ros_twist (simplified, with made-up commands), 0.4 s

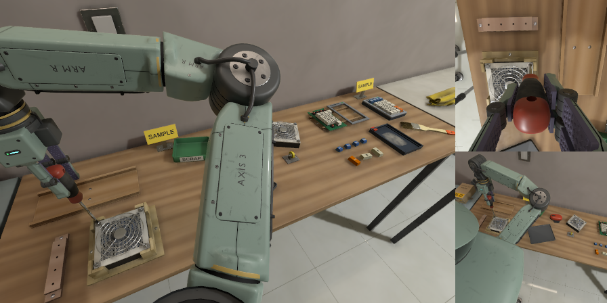R 591 195 201, -1 1 -100, 100 2 -1, 31. Base. Head -20 44. Camera 232 -28 539, 68 -25 -69, -34 -94 0

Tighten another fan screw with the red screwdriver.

twist: {linear: {x: 0.001, y: -0.004, z: 0.000}, angular: {x: 0.00, y: 0.01, z: -0.92}}
gripper: {position: 0.022}
cmd_vel: {linear: {x: 0.000, y: 0.000}, angular: {z: 0.000}}
head: {pan: 0.00, tilt: 0.00}
